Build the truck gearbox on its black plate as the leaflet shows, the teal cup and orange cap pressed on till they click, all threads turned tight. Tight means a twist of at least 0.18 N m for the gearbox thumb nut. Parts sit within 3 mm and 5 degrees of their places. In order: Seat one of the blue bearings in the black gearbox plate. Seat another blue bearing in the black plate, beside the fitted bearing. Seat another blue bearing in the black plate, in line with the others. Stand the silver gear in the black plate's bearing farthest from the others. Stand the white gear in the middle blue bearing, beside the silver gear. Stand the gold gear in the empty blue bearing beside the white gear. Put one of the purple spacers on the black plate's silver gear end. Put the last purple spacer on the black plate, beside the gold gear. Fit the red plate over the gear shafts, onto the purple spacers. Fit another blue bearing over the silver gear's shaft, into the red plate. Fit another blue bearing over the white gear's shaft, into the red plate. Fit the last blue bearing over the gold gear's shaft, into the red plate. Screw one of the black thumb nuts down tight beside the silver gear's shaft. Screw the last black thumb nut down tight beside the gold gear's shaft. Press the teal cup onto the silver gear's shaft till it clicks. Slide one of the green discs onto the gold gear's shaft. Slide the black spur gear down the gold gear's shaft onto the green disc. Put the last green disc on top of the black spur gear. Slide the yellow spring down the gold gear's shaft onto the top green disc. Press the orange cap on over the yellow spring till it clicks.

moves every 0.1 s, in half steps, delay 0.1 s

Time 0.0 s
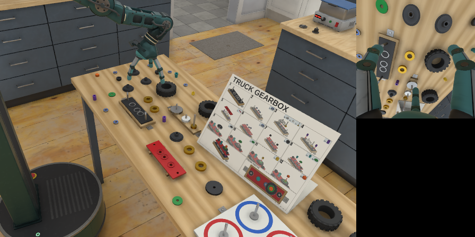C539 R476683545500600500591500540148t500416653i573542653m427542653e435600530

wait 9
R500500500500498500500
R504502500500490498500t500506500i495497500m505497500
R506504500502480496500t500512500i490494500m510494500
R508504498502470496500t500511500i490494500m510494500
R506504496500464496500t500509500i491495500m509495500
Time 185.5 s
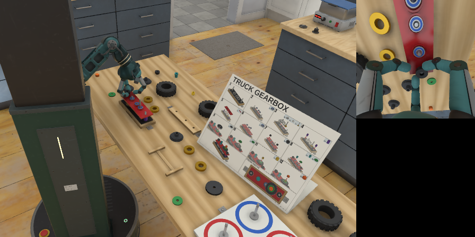C539 R458700530500600500400500507028t500480635i522513637m482511636e395671494

R459502497i492496497
R477502473i494496497
R497504458t500504498i498499499m499501500
R515504459t500507496i501500500
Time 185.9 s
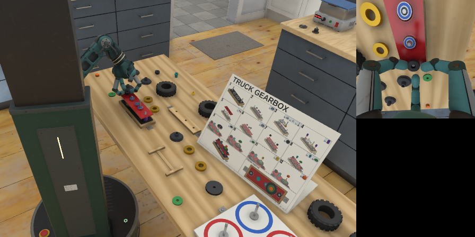C539 R453700531501600501400501506028t500473638i517510635m483510636e391671490

R532500483t500507496
R534500511t500503499
R530500534t500500501m507496498
R510502537t500498501m509495497
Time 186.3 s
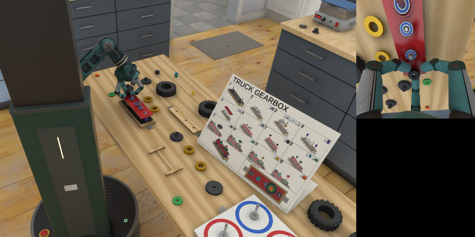C539 R456700527500600501400500506029t500481634i518510635m476514638e392671492

R481500530m505497498
R462502516m501500499
R459500495i492495497m499501500
R477502473i493496497
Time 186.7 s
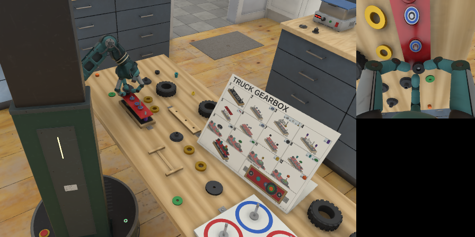C539 R454700532501600501400501507027t500477636i520512636m484510635e392671491

R497504458i498499500
R516504461t500508497
R532500483t500507498i502501501
R536500510t500503499
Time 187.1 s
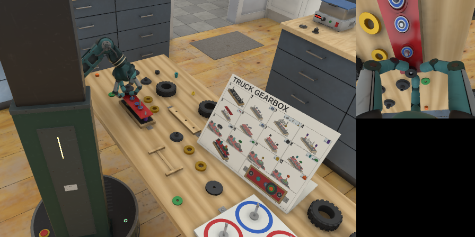C539 R454700527500600501400500506027t500478636i517510635m479512637e390671490

R530500532t500499500m507496498
R508502537m509495497
R481502530m504497498
R462502516i494497498m501500500
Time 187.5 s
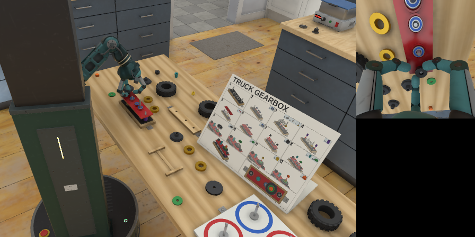C539 R458700530500600499400500507029t500479635i523513637m482510636e395671494

R459500495i492495497m499501500
R477500473i493496497
R497504458i498499499
R516504461t500507497i501500500
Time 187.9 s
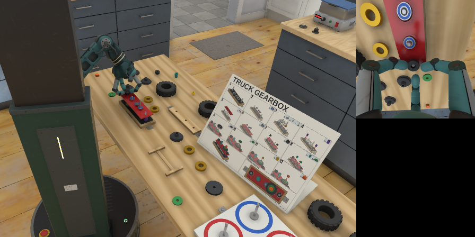C539 R453700530501600500400501506028t500473637i516509635m483510636e390671490

R532500483t500507498
R536500510t500503499
R530502534t500500501m507496497
R510502537m509495497
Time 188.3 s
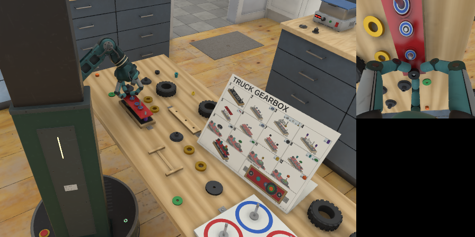C539 R456700527500600501400500506029t500480635i518510635m476514638e392671492

R481500530m505497498
R462500516t500499500m501500500
R459500495i492495498m499501501
R477500473i493496498
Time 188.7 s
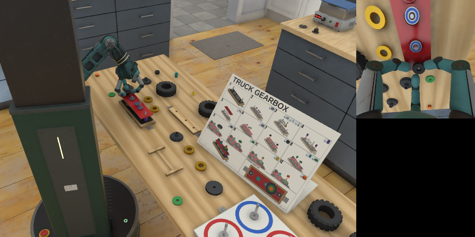C539 R454700532500600500400500506027t500479636i522513637m484509635e394671492

R497504456i498499499
R516504459t500507496i501500500
R531500479t500508496
R527498504t500504498
